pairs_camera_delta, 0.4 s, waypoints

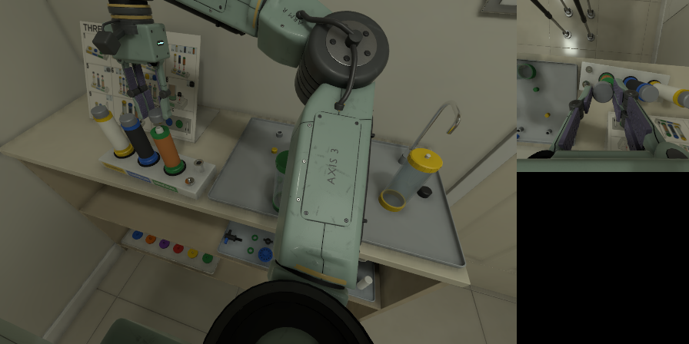R -213 -132 459, -3 80 60, -97 -16 16, 33. Base. Head 18 49. Camera 1326, 0 -66 -75

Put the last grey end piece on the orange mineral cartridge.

position x=-11 y=+5 z=+10 rotation rx=+0.0 ry=-0.4 rz=+0.3 grip=-8 | base forward=+0 left=+0 turn_left=+0.0 | head pan=+0.0 tilt=-0.1
